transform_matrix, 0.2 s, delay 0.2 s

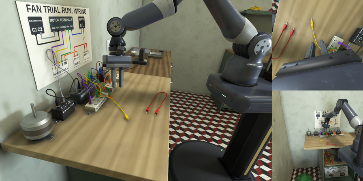R 648 54 117, -2 26 -96, 91 41 9, 19. Base. Camera 649 649 388, -12 -89 -44, -99 10 6
matrix: -0.423 0.906 -0.020 0.648 0.872 0.413 0.264 0.054 0.248 0.094 -0.964 0.117; gripper: 0.019
base: 0.000 0.000 0.000

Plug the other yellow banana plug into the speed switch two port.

matrix: -0.241 0.954 -0.181 0.626 0.738 0.301 0.605 0.080 0.631 0.012 -0.776 0.075
